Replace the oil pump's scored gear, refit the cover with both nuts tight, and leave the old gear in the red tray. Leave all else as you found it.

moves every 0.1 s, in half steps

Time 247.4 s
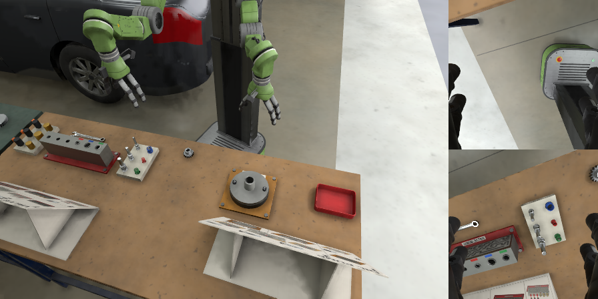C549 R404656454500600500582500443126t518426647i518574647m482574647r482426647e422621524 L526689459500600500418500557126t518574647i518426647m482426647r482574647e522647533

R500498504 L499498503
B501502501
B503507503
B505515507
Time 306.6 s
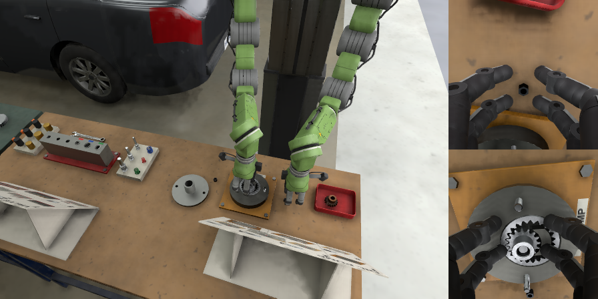C549 R509708388500600500535500594042t518471646i518529646m482528647r482472647e512655465 L548711377500600500487500401022t518519647i518481647m482481647r482519647e589654442

hold
R499490503
R499476503
R493464503r500501500
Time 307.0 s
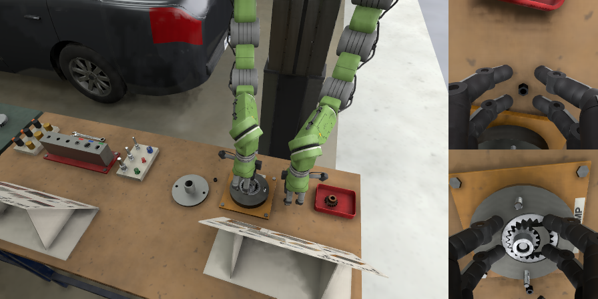C549 R508705388500600500535500594040t518472646i518528646m482529647r482471647e512655465 L548711377500600500487500401022t518519647i518481647m482481647r482519647e589654442

R479460502m500499500
R452468505
R421482507500498500500
R401494506500496500500
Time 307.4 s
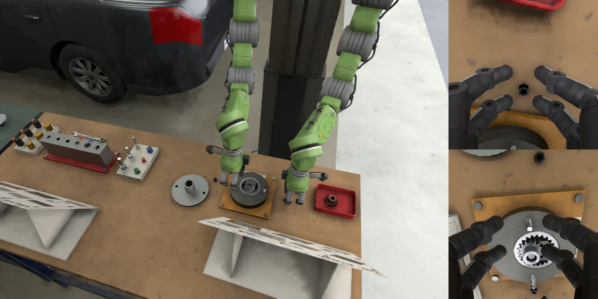C549 R496700389500600500534500594040t518472646i518528646m482528647r482472647e509654464 L549711377500600500487500401022t518519647i518481647m482481647r482519647e589654442

R393500507500496500500
R393500507501496502500
R393498507501496502500
R399498507501496502500
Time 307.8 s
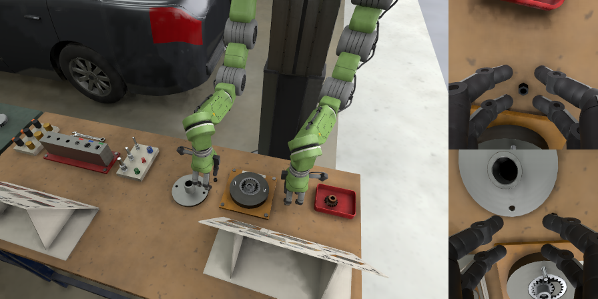C549 R473700390501600500531500595040t518472646i518528646m482528647r482472647e500651462 L548711377500600500487500401022t518519647i518481647m482481647r482519647e589654442

R405498506
R425502507499498503500
R453508506498498501500
R478510505
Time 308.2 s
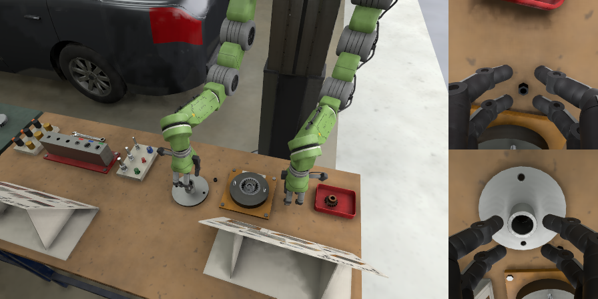C549 R459702391501600500530500595040t518472646i518528646m482528647r482472647e493649460 L548711377500600500487500401022t518519647i518481647m482481647r482519647e589654442

hold
hold
hold
hold
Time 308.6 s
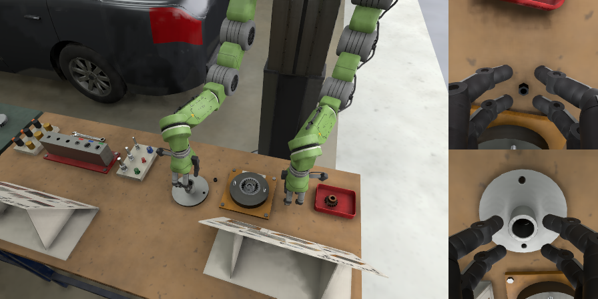C549 R459702391500600500530500595040t518472646i518528646m482528647r482472647e493649460 L548711377500600500487500401022t518519647i518481647m482481647r482519647e589654443

R503510501
R501524502
R501532502500498500500
R502532504
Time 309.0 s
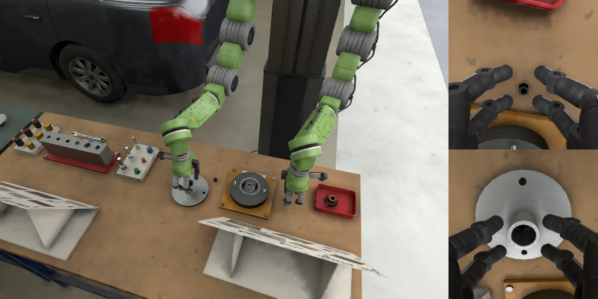C549 R459707391500600500529500596040t518472646i518528646m482528647r482472647e493649460 L548711377500600500487500401022t518519647i518481647m482481647r482519647e589654442

R503526503
R503518501
R503510501
hold
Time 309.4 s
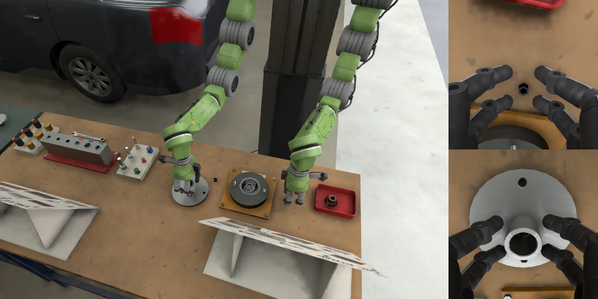C549 R459711391500600500529500596040t518472646i518528646m482528647r482472647e493650460 L548711377500600500487500401022t518519647i518481647m482481647r482519647e589654442

hold
hold
Rt500505500i500495500m500494500r500506500
Rt500511500i500489500m500489500r500511500
Rt500511500i500488500m500488500r500512500
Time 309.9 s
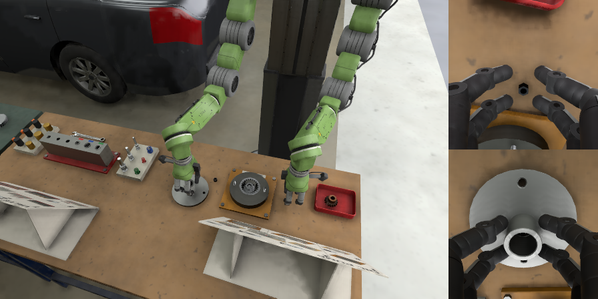C549 R459711391500600500529500596026t518480646i518522647m482521647r482479647e493650461 L548711377500600500487500401022t518519647i518481647m482481647r482519647e589654442

Rt500502500i500496499m500496499r500504499
Rt500510496i500485494m500484494r500516494
Rt500516493i500477489m500477489r500523489
R501490502t500514494i500480491m500480491r500520491
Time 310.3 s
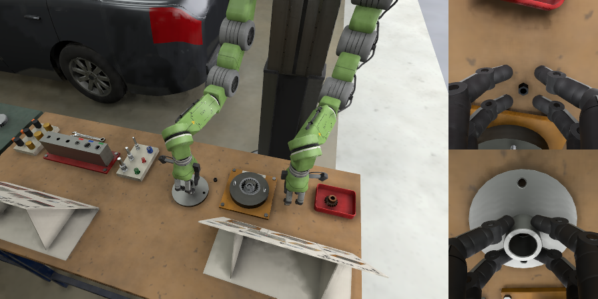C549 R459711391500600500529500596016t519484645i518515645m482514645r482485645e493650461 L548711377500600500487500401022t518519647i518481647m482481647r482519647e589654442

R501478502t500516493i500477490m500478489r500523489
R501460502t499516493i500476489m500477489r500524488
R503444501t499518492i500473487m500474487r500527486
R515428500t499520490i500471485m500472485r500530484
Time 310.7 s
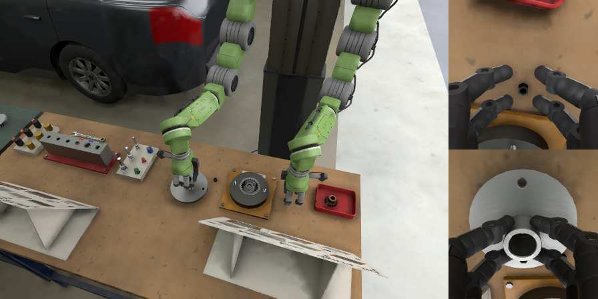C549 R459703391500600500529500596014t519484645i518515645m482513645r482486645e493650461 L548711377500600500487500401022t518519647i518481647m482481647r482519647e589654443

R540418498t499521489i500471484m500472484r500531483
R569432495t499521490i500471485m500472485r500530484
R595462494t499520490i500472485m500473485r500529484
R608488495
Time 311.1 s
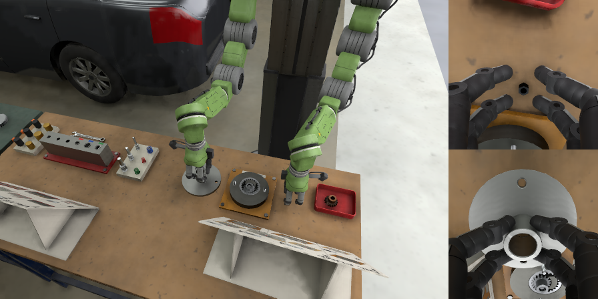C549 R474692390500600499529501596014t519485645i518515645m482513645r482486645e498648461 L548711377500600500487500401022t518519647i518481647m482481647r482519647e589654443

R612494493
R612496493
R612496493
R608498495
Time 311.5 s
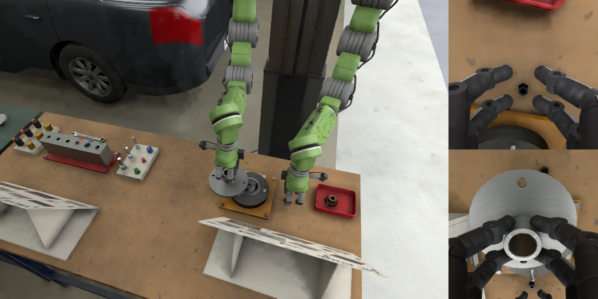C549 R497692388500600500529500596014t519485645i518515645m482513645r482486645e507650462 L548711377500600500487500401022t518519647i518481647m482481647r482519647e589654442

R600496496
R579498498
R551504498
R528506499
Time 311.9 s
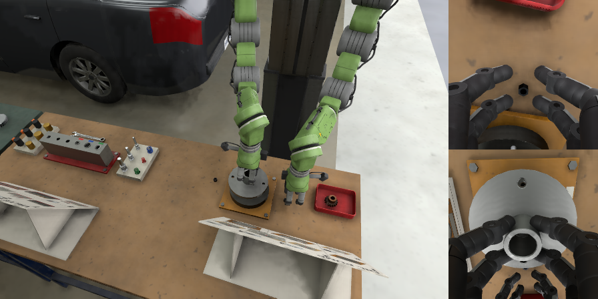C549 R512693387500600500529500596014t519485645i518515645m482513645r482486645e513651462 L548711377500600500487500401022t518519647i518481647m482481647r482519647e589654442

R509502501500502500500
hold
hold
hold
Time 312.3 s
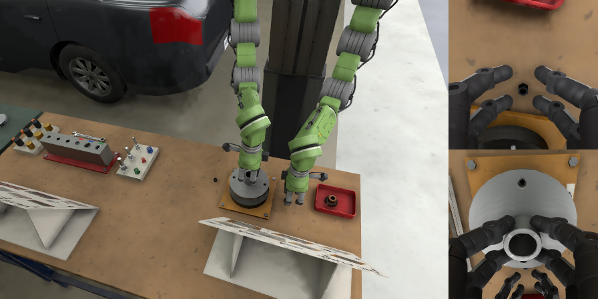C549 R512694386500600500530500595014t519485645i518515645m482513645r482486645e514651461 L548711377500600500487500401022t518519647i518481647m482481647r482519647e589654442

R502500504
R502504504500498500500
R502508504
R502512504
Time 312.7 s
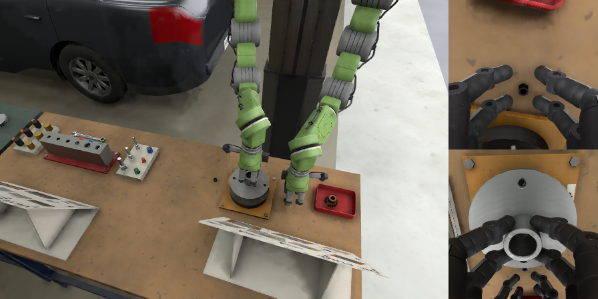C549 R513696387500600500529500596014t519485645i518515645m482513645r482486645e514652462 L548711377500600500487500401022t518519647i518481647m482481647r482519647e589654442

R502514504
R501514502
R501514502
R501514502
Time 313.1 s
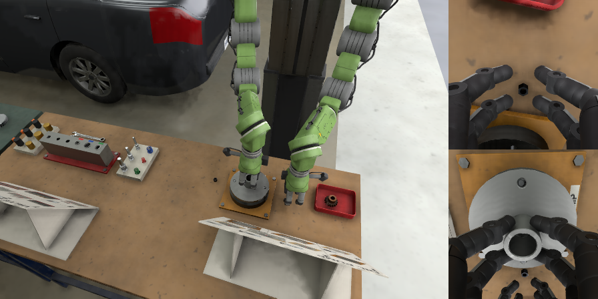C549 R513700387500600500529500596014t519485645i518515645m482513645r482486645e514653462 L548711377500600500487500401022t518519647i518481647m482481647r482519647e589654442

R501514502
R502512504
R501506502
hold
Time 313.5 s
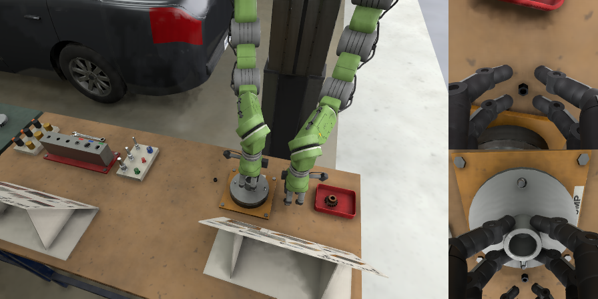C549 R513703387500600500529500596014t519485645i518515645m482513645r482486645e514654463 L548711377500600500487500401022t518519647i518481647m482481647r482519647e589654442

hold
R500496504
R500498504t499515494i501478490m501479490r501522489
Rt500505498i500492497m500493497r500508497
Rt500499500i500501500m500501500r500499500
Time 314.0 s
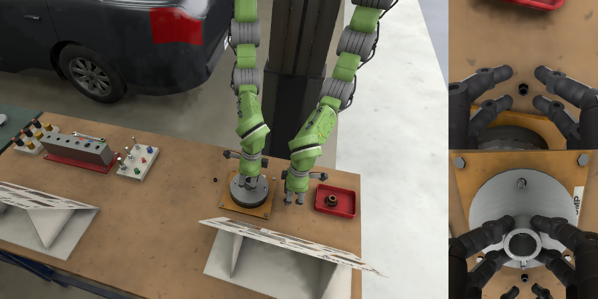C549 R513703387500600500529500596016t519484645i518516645m482514645r482485645e514654463 L548711377500600500487500401022t518519647i518481647m482481647r482519647e589654442

R501498502
R501496502i500499500m500499500r500501500
R501486502
R501474502t500502499
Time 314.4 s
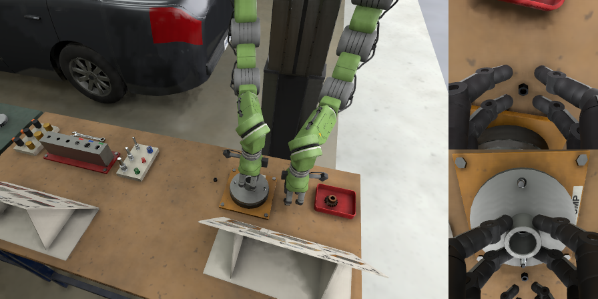C549 R513701387500600500529500596019t519482645i518518646m482516646r482483646e514653463 L548711377500600500487500401022t518519647i518481647m482481647r482519647e589654442

R501466502i500497499m500497499r500503499
R497464503
R484464509500498500500t499503499i500496498m500496498
R465468519500496500500t499501501i500499500m500501500r500499500
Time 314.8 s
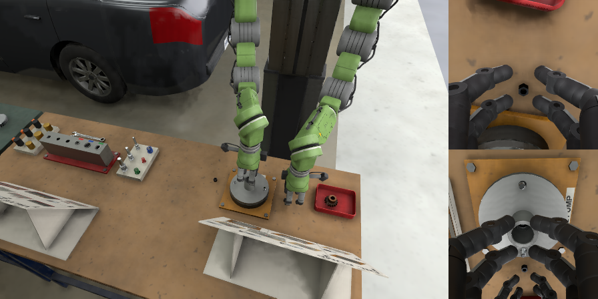C549 R510694388500600500528500596014t519485644i518515645m482513644r482486645e513652462 L548711377500600500487500401022t518519647i518481647m482481647r482519647e589654442

R435480531500492500500t500498501i500502501m500504501r500497501
R411492541502490499500t500497502i500504502m500505502r500496501
R398498546502488499500t500497501m500504501
R398502546500488500500m500503501r500498501
